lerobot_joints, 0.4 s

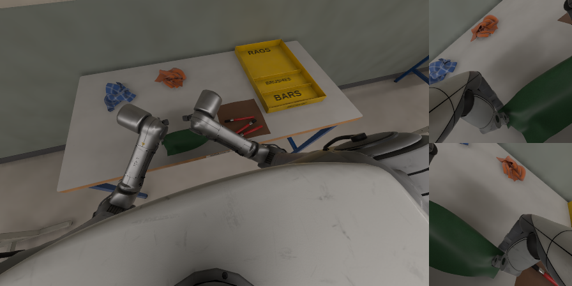R joints 17 14 -41 121 5 -110 53, 481 -88 863, -26 2 -97, 96 -7 -26, 0, tips 17 39 135, 19 53 135, 7 49 68, -11 47 60. L joints 15 14 -34 121 7 -107 39, 495 118 863, -26 2 -97, -96 7 26, 0, tips 17 -39 134, 18 -54 135, 7 -48 67, -11 -47 60. Torso joints 785. Base. Camera 114 -19 1463, 41 -14 -90, -31 -95 0
{"right_j1.pos": 17.0, "right_j2.pos": 13.5, "right_j3.pos": -41.2, "right_j4.pos": 121.3, "right_j5.pos": 4.7, "right_j6.pos": -109.6, "right_j7.pos": 52.7, "right_grip.pos": 0, "right_thumb_x.pos": 16.7, "right_thumb_y.pos": 39.3, "right_thumb_z.pos": 134.5, "right_index_x.pos": 18.6, "right_index_y.pos": 53.5, "right_index_z.pos": 135.1, "right_middle_x.pos": 6.8, "right_middle_y.pos": 48.8, "right_middle_z.pos": 67.6, "right_ring_x.pos": -10.8, "right_ring_y.pos": 47.1, "right_ring_z.pos": 60.1, "left_j1.pos": 15.5, "left_j2.pos": 13.5, "left_j3.pos": -34.2, "left_j4.pos": 120.8, "left_j5.pos": 7.5, "left_j6.pos": -106.9, "left_j7.pos": 38.9, "left_grip.pos": 0, "left_thumb_x.pos": 16.6, "left_thumb_y.pos": -38.9, "left_thumb_z.pos": 134.4, "left_index_x.pos": 18.5, "left_index_y.pos": -53.5, "left_index_z.pos": 135.1, "left_middle_x.pos": 7.0, "left_middle_y.pos": -48.3, "left_middle_z.pos": 67.4, "left_ring_x.pos": -10.8, "left_ring_y.pos": -47.1, "left_ring_z.pos": 60.1, "t1.pos": 785.5, "forward.pos": 0.0, "left.pos": 0.0, "turn_left.pos": 0.0}

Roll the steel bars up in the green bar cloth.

{"right_j1.pos": 24.7, "right_j2.pos": 13.9, "right_j3.pos": -36.2, "right_j4.pos": 116.0, "right_j5.pos": 18.0, "right_j6.pos": -115.2, "right_j7.pos": 54.1, "right_grip.pos": 0, "right_thumb_x.pos": 22.5, "right_thumb_y.pos": 82.8, "right_thumb_z.pos": 110.8, "right_index_x.pos": 27.5, "right_index_y.pos": 12.8, "right_index_z.pos": 108.2, "right_middle_x.pos": 6.8, "right_middle_y.pos": 48.1, "right_middle_z.pos": 67.8, "right_ring_x.pos": -10.8, "right_ring_y.pos": 46.5, "right_ring_z.pos": 60.0, "left_j1.pos": 24.0, "left_j2.pos": 13.5, "left_j3.pos": -30.9, "left_j4.pos": 114.2, "left_j5.pos": 18.3, "left_j6.pos": -113.8, "left_j7.pos": 40.5, "left_grip.pos": 0, "left_thumb_x.pos": 22.4, "left_thumb_y.pos": -81.3, "left_thumb_z.pos": 111.2, "left_index_x.pos": 27.5, "left_index_y.pos": -12.6, "left_index_z.pos": 107.5, "left_middle_x.pos": 7.0, "left_middle_y.pos": -48.2, "left_middle_z.pos": 67.8, "left_ring_x.pos": -10.8, "left_ring_y.pos": -46.5, "left_ring_z.pos": 60.5, "t1.pos": 785.4, "forward.pos": 0.0, "left.pos": 0.0, "turn_left.pos": 0.0}
